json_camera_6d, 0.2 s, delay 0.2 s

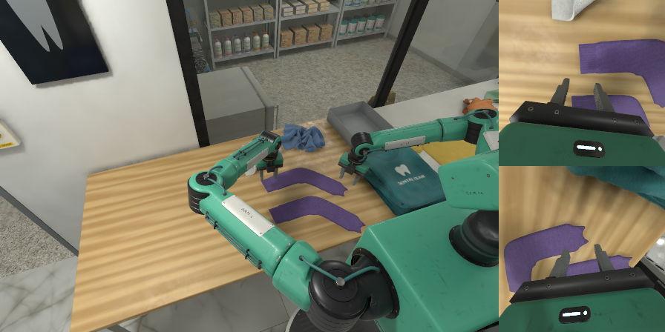R 431 57 1137, 3 67 74, 78 45 -44, 49. L 83 46 1146, 3 67 74, 99 -15 9, 49. Base. Camera 990, -2 -67 -74
{"right": {"position": [0.431, 0.057, 1.137], "rotation": [0.631, -0.585, 0.510, 0.775, 0.453, -0.441], "gripper": 0.049}, "left": {"position": [0.083, 0.046, 1.146], "rotation": [-0.169, -0.724, 0.669, 0.985, -0.146, 0.091], "gripper": 0.049}, "base": [0.000, 0.000, 0.000]}

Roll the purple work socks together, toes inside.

{"right": {"position": [0.421, 0.083, 1.179], "rotation": [0.576, -0.616, 0.538, 0.817, 0.409, -0.406], "gripper": 0.049}, "left": {"position": [0.090, 0.063, 1.206], "rotation": [-0.339, -0.688, 0.641, 0.940, -0.272, 0.206], "gripper": 0.049}, "base": [0.000, 0.000, 0.000]}
